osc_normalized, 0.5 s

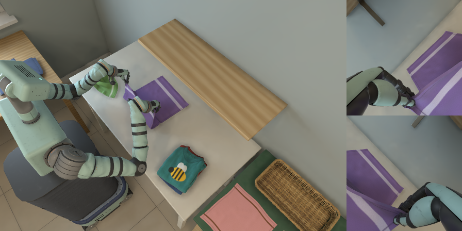R 542 -142 157, 3 4 -100, 100 0 3, 0, tips 12 32 106, 17 45 106, 3 44 106. L 539 125 158, 4 -4 -100, -100 0 -4, 0, tips 14 -34 106, 20 -43 106, 4 -42 106. Base. Camera 170 -743 1276, 33 39 -86, 77 -64 0

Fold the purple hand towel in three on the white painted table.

[0.005, 0.000, -0.003, 0.000, 0.000, 0.000, 1.00, 0.000, 0.000, 0.000, 0.000, 0.000, 0.000, 0.000, 0.000, 0.000, 0.008, 0.001, -0.004, 0.000, 0.000, 0.000, 1.00, 0.000, 0.000, 0.000, 0.000, 0.000, 0.000, 0.000, 0.000, 0.000, -0.304, -0.007, 0.001]
